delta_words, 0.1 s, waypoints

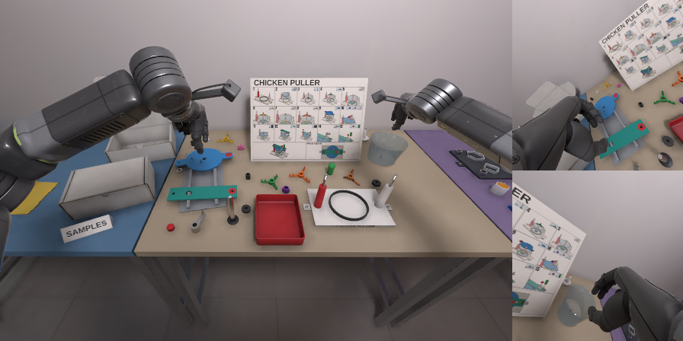R 432 332 601, 17 92 35, 39 -39 83, 21, tips 16 30 123, 23 66 124, 6 65 124, -10 40 65, -21 39 58. L -136 302 445, -1 100 6, 9 6 -99, 27, tips 15 -26 124, 23 -68 125, 6 -68 125, -10 -40 66, -21 -40 59. Base. Camera 548, 0 66 75, 100 0 0

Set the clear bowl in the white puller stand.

R right 35 down 80 away 40 tipaway 5 cw 5 tipright 2 open 9t500495502i500503501m500502500r500500502l501500501 L right 1 tipaway 0 open 2t500501500i500499500m500499500r500500501l500500501
